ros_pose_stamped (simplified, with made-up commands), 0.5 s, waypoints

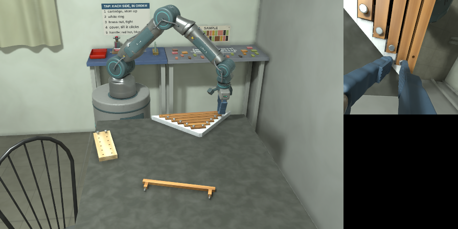R 479 374 806, -15 7 -99, -89 42 17, 19. Base. Camera 1700 -596 1584, -77 43 -46, 48 88 0
pose: {position: {x: 0.4794, y: 0.3737, z: 0.8065}, orientation: {x: 0.534, y: -0.842, z: -0.071, w: 0.044}}
gripper: {position: 0.0193}
base: {forward: 0.0000, left: 0.0000, turn_left: 0.000}

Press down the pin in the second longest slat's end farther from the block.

pose: {position: {x: 0.4759, y: 0.3721, z: 0.7895}, orientation: {x: 0.534, y: -0.842, z: -0.071, w: 0.045}}
base: {forward: 0.0000, left: -0.0001, turn_left: 0.000}
